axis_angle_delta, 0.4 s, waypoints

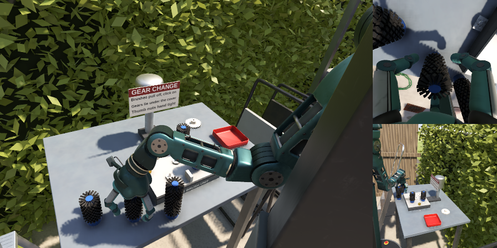R -52 425 49, 0 1 -100, 66 -75 0, 76, tips 0 -46 152, 40 23 152, -40 23 152. Base. Camera -390 206 624, 79 22 -57, 33 -94 10

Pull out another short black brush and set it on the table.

position: 0.8 -0.3 9.3; rotation: 0.36 0.01 -0.93 0.5; gripper: 7.7; thumb: 0.0 0.0 0.1; index: 0.1 0.1 0.0; middle: -0.1 0.1 0.0
base: 0.0 0.0 0.0
